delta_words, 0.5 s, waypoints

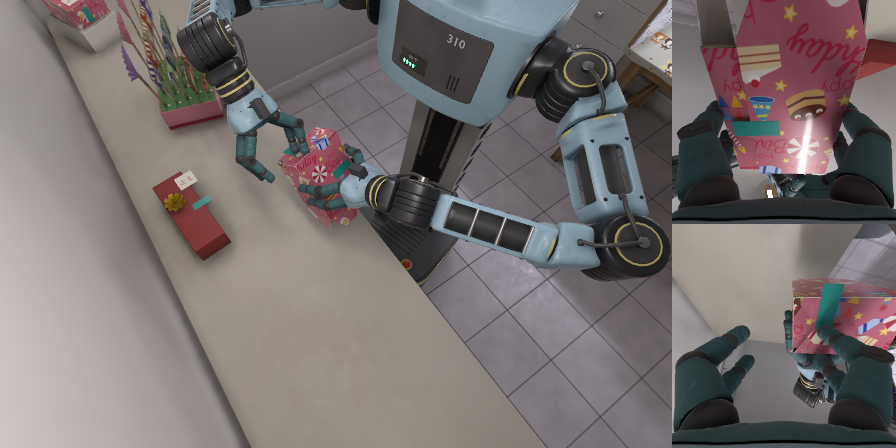R -110 558 396, 42 79 -44, 68 4 73, 68, tips 19 -43 128, 19 42 129, -19 42 129, -19 -43 128. L -26 627 410, -64 50 58, -67 0 -74, 112, tips 19 61 130, 19 -66 130, -19 -66 131, -19 62 130. Base. Camera 1680, -2 90 43, 100 2 0

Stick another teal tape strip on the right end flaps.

R right 3 down 1 open 1t500500500i500502500m500500499r500500501 L up 1 tipaway 0 close 15t500476504i500536506m500537505r499468503 B500500500
